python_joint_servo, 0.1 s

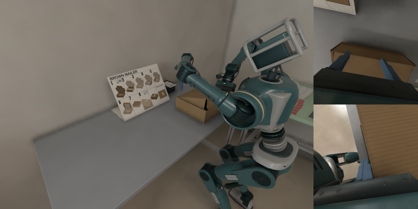R joints 131 29 -108 135 -58 38 8, 243 28 122, -8 50 -86, 99 -5 -13, 0. L joints 113 12 -105 69 -62 92 -128, 509 43 133, -8 1 -100, -4 -100 0, 88. Torso joints 267. Base. Camera -161 895 624, 66 -55 -52, -65 -76 -2
right.servo_j([2.283, 0.498, -1.889, 2.354, -1.006, 0.667, 0.136])
right.gripper.move(0.000)
left.servo_j([1.975, 0.209, -1.841, 1.211, -1.076, 1.603, -2.240])
left.gripper.move(0.088)
torso.move(0.267)
base.move(0.000, 0.000, 0.000)

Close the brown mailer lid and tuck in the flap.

right.servo_j([2.278, 0.499, -1.891, 2.354, -1.008, 0.663, 0.133])
left.servo_j([2.012, 0.231, -1.831, 1.225, -0.990, 1.687, -2.236])
left.gripper.move(0.086)
